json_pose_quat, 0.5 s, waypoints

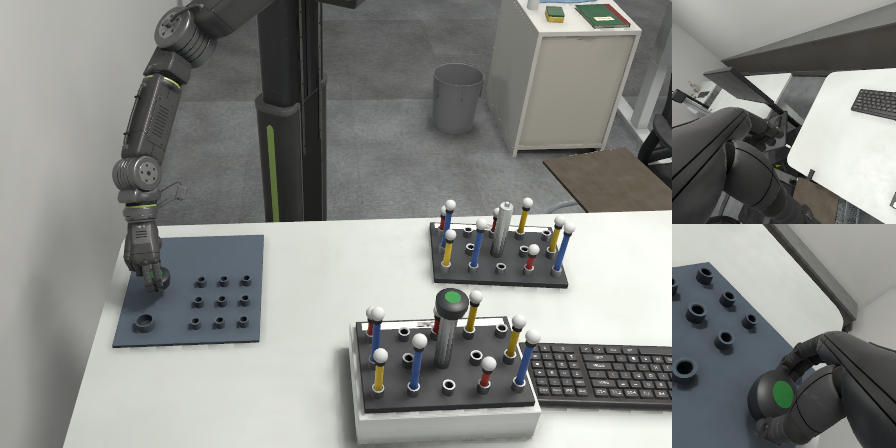R -45 -644 51, 0 1 -100, 58 -81 -1, 43, tips 13 10 105, 20 65 105, 5 65 105, -8 34 49, -18 34 44. L 565 -68 613, 0 0 -100, -100 0 0, 81, tips 13 10 103, 18 -89 104, 3 -90 105, -11 -90 102, -24 -88 86. Base. Camera 677 -1301 957, -35 68 -64, 89 46 1
{"right": {"position": [-0.045, -0.644, 0.051], "rotation": [0.003, -0.952, -0.305, 0.001], "gripper": 0.043, "thumb": [0.013, 0.010, 0.105], "index": [0.020, 0.065, 0.105], "middle": [0.005, 0.065, 0.105], "ring": [-0.008, 0.034, 0.049], "little": [-0.018, 0.034, 0.044]}, "left": {"position": [0.565, -0.068, 0.613], "rotation": [0.000, -0.707, 0.707, 0.002], "gripper": 0.081, "thumb": [0.013, 0.010, 0.103], "index": [0.018, -0.089, 0.104], "middle": [0.003, -0.090, 0.105], "ring": [-0.011, -0.090, 0.102], "little": [-0.024, -0.088, 0.086]}, "base": [0.000, 0.000, 0.000]}

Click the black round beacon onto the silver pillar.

{"right": {"position": [0.015, -0.598, 0.077], "rotation": [0.004, -0.929, -0.369, -0.001], "gripper": 0.028, "thumb": [0.013, 0.032, 0.101], "index": [0.019, 0.054, 0.103], "middle": [0.005, 0.053, 0.102], "ring": [-0.008, 0.035, 0.047]}, "left": {"position": [0.564, -0.067, 0.613]}}
